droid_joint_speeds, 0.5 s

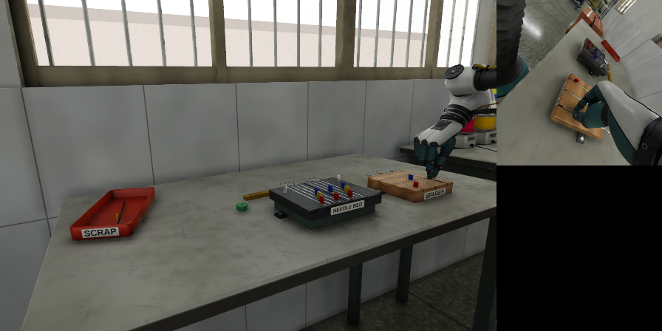R joints 17 45 64 83 -86 -91, 408 -459 49, 6 5 -100, 33 94 7, 0, tips 15 42 124, 16 55 126, 6 44 68, -10 40 60, -21 40 54. Torso joints 435. Base. Camera 128 393 267, 75 -62 -23, -64 -76 -4

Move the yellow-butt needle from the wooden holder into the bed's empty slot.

[0.04, 0.01, 0.01, -0.02, -0.16, 0.14, 1.00, 0.000, 0.000, 0.000, 0.000, 0.002, 0.000, 0.000, 0.001, -0.008, -0.001, 0.003, -0.007, -0.001, 0.003, -0.005, 0.000, 0.000, 0.000, 0.000]
